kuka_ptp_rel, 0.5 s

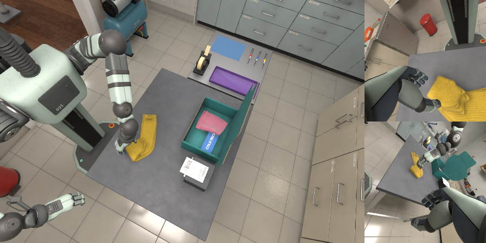R joints 155 72 32 112 52 -34 -108, 422 -300 155, 0 1 -100, 42 91 1, 40, tips 13 13 104, 17 66 105, 3 65 105, -10 66 102. L joints 131 1 40 96 15 -43 -106, 437 1 93, 17 26 -95, 52 79 31, 51, tips 13 -8 104, 18 -72 105, 3 -71 105, -11 -72 102. Torso joints 713. Base. Camera 758 -142 929, -18 41 -89, 86 50 5

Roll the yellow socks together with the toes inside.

R: PTP_REL {A1 -0.01, A2 0.23, A3 -0.13, A4 0.00, A5 0.04, A6 0.09, A7 -0.24}
R: GRIP(40.1)
L: PTP_REL {A1 -11.55, A2 18.33, A3 0.15, A4 2.96, A5 -5.87, A6 8.37, A7 2.89}
L: GRIP(39.4)
L: SET_thumb({thumb_x 0.0, thumb_y -9.4, thumb_z 0.1})
L: SET_index({index_x 0.0, index_y 7.2, index_z 0.1})
L: SET_middle({middle_x 0.0, middle_y 3.7, middle_z 0.0})
L: SET_ring({ring_x -0.1, ring_y 3.6, ring_z 0.0})
SET_torso({t1 1.2})
